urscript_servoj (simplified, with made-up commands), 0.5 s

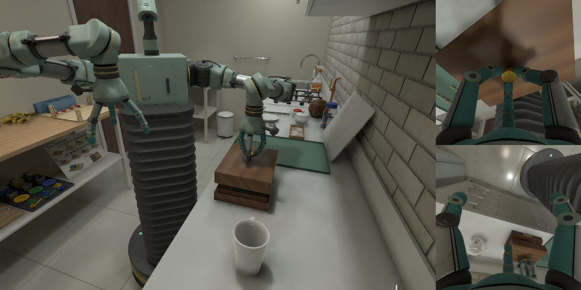R joints 108 33 -86 113 -111 119 86, 422 -122 283, 0 0 -100, -70 71 0, 142, tips 0 -82 146, 71 41 146, -71 41 146. L joints 74 59 -67 118 -138 127 -22, 427 306 149, 0 -1 -100, 83 -55 0, 22, tips 0 20 145, 15 -9 146, -16 -10 146. Torso joints 462. Base. Camera 1082 -7 533, -86 25 -44, 27 96 1
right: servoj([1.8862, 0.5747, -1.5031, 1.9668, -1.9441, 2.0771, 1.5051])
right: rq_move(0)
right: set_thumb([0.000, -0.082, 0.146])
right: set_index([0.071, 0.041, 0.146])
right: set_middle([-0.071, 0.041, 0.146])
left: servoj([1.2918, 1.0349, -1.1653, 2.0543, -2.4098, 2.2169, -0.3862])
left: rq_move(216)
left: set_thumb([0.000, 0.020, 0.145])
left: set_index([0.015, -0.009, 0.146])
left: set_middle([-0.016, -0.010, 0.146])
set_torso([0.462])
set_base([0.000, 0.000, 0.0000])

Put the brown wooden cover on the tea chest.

right: servoj([1.8862, 0.5753, -1.5028, 1.9678, -1.9440, 2.0770, 1.5056])
right: rq_move(1)
left: servoj([1.2516, 1.0329, -1.1651, 2.0588, -2.4189, 2.1811, -0.3648])
left: rq_move(243)
left: set_thumb([0.000, -0.003, 0.132])
left: set_index([-0.015, 0.008, 0.123])
left: set_middle([0.014, 0.007, 0.124])
set_base([0.000, 0.000, -0.0002])
